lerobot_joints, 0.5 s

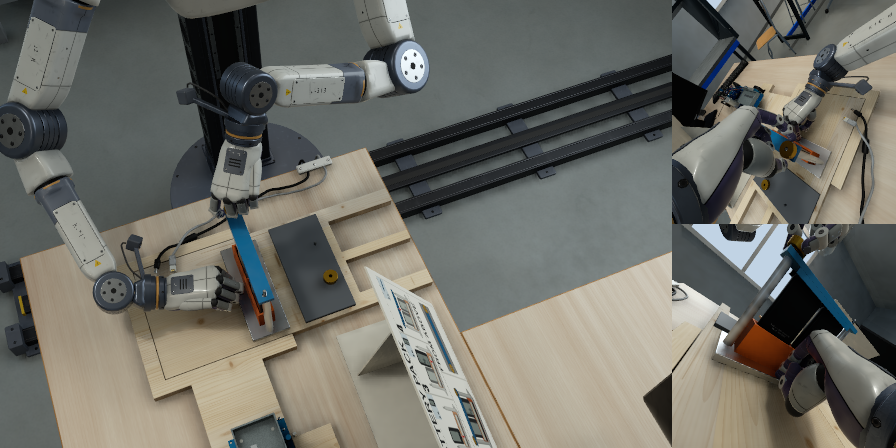R joints 28 38 -45 62 -41 60 71, 541 -171 38, 18 64 -75, 19 73 66, 0, tips 21 44 80, 17 48 124, 6 44 74, -10 40 66, -23 39 60. L joints 48 3 -66 105 23 -90 42, 453 -136 194, 0 0 -100, -82 57 0, 6, tips 0 -33 124, 31 -64 125, 7 -44 70, -10 -42 62, -21 -41 56. Torso joints 733. Camera 1143 -249 1340, -45 20 -87, 37 93 2
{"right_j1.pos": 28.2, "right_j2.pos": 37.8, "right_j3.pos": -44.9, "right_j4.pos": 61.6, "right_j5.pos": -40.7, "right_j6.pos": 60.2, "right_j7.pos": 71.1, "right_grip.pos": 0, "right_thumb_x.pos": 20.7, "right_thumb_y.pos": 44.5, "right_thumb_z.pos": 80.1, "right_index_x.pos": 17.2, "right_index_y.pos": 47.7, "right_index_z.pos": 124.3, "right_middle_x.pos": 6.1, "right_middle_y.pos": 43.6, "right_middle_z.pos": 74.5, "right_ring_x.pos": -9.8, "right_ring_y.pos": 40.0, "right_ring_z.pos": 66.4, "right_little_x.pos": -22.7, "right_little_y.pos": 38.8, "right_little_z.pos": 59.8, "left_j1.pos": 47.6, "left_j2.pos": 2.8, "left_j3.pos": -65.6, "left_j4.pos": 105.0, "left_j5.pos": 23.3, "left_j6.pos": -89.6, "left_j7.pos": 41.7, "left_grip.pos": 6, "left_thumb_x.pos": -0.2, "left_thumb_y.pos": -33.3, "left_thumb_z.pos": 124.0, "left_index_x.pos": 31.0, "left_index_y.pos": -63.9, "left_index_z.pos": 125.2, "left_middle_x.pos": 6.7, "left_middle_y.pos": -44.3, "left_middle_z.pos": 70.1, "left_ring_x.pos": -9.9, "left_ring_y.pos": -42.3, "left_ring_z.pos": 62.0, "left_little_x.pos": -21.2, "left_little_y.pos": -40.8, "left_little_z.pos": 56.1, "t1.pos": 732.8}

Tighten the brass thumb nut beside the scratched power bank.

{"right_j1.pos": 28.3, "right_j2.pos": 37.1, "right_j3.pos": -45.3, "right_j4.pos": 59.7, "right_j5.pos": -41.4, "right_j6.pos": 60.4, "right_j7.pos": 70.5, "right_grip.pos": 0, "right_thumb_x.pos": 21.0, "right_thumb_y.pos": 44.8, "right_thumb_z.pos": 80.4, "right_index_x.pos": 20.1, "right_index_y.pos": 32.9, "right_index_z.pos": 117.5, "right_middle_x.pos": 6.2, "right_middle_y.pos": 43.6, "right_middle_z.pos": 74.9, "right_ring_x.pos": -9.8, "right_ring_y.pos": 39.7, "right_ring_z.pos": 66.6, "right_little_x.pos": -22.6, "right_little_y.pos": 38.8, "right_little_z.pos": 59.7, "left_j1.pos": 47.7, "left_j2.pos": 2.7, "left_j3.pos": -65.5, "left_j4.pos": 104.5, "left_j5.pos": 23.5, "left_j6.pos": -89.4, "left_j7.pos": 41.5, "left_grip.pos": 0, "left_thumb_x.pos": 17.9, "left_thumb_y.pos": -40.5, "left_thumb_z.pos": 121.1, "left_index_x.pos": 16.7, "left_index_y.pos": -56.1, "left_index_z.pos": 122.2, "left_middle_x.pos": 6.7, "left_middle_y.pos": -44.3, "left_middle_z.pos": 69.8, "left_ring_x.pos": -9.9, "left_ring_y.pos": -42.3, "left_ring_z.pos": 61.6, "left_little_x.pos": -21.2, "left_little_y.pos": -40.9, "left_little_z.pos": 55.6, "t1.pos": 732.1}
